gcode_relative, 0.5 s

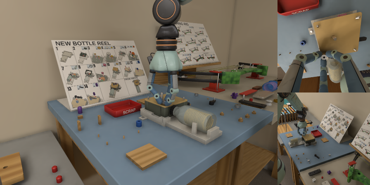R 345 234 78, 0 0 -100, -65 -76 0, 13, tips 0 -14 146, 13 7 146, -13 7 147. Base. Camera -22 610 243, 77 -58 -26, -60 -80 -1

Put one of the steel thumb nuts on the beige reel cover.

G91 G1 X-0.6 Y0.1 Z0.2 A0.0 B0.0 C41.5 S18.0
M100 (thumb) 0.0 -5.0 1.0
M100 (index) 6.3 3.1 1.8
M100 (middle) -6.6 3.4 1.8
